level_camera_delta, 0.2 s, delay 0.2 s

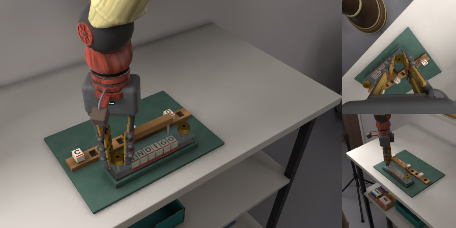R -88 525 506, 0 100 0, -100 0 6, 26. Camera 597, 2 64 77, 100 -3 0

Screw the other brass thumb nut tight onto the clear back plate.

R499500501500567500494
